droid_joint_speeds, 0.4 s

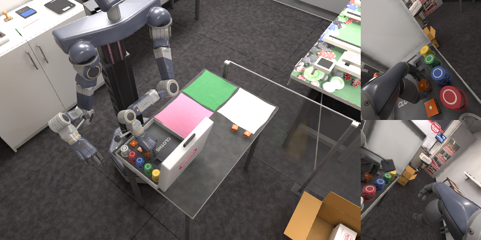R joints 85 25 -36 114 56 -92 -34, 404 -403 182, 25 5 -97, 95 17 26, 45, tips 15 16 125, 24 77 126, 7 77 126, -10 40 66, -21 39 59. L joints -34 49 -47 62 -4 -97 84, 448 -172 59, 0 2 -100, -97 -24 0, 25, tips 16 -26 125, 24 -66 125, 6 -67 125, -10 -42 56, -22 -42 51. Torso joints 596. Base. Camera 1118 -474 1284, -48 37 -80, 63 78 -2

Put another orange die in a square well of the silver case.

[0.00, 0.00, 0.00, 0.00, 0.00, 0.00, 0.00, 0.52, 0.000, 0.000, 0.000, 0.000, 0.000, 0.000, 0.000, 0.000, 0.000, 0.000, 0.000, 0.000, 0.000, 0.000, 0.000, 0.00, -0.02, 0.00, -0.02, -0.01, 0.03, 0.01, 0.89, 0.000, 0.000, 0.000, 0.000, 0.000, 0.000, 0.000, 0.000, 0.000, 0.000, 0.000, 0.000, 0.000, 0.000, 0.000, 0.000, 0.000, 0.000, 0.000]
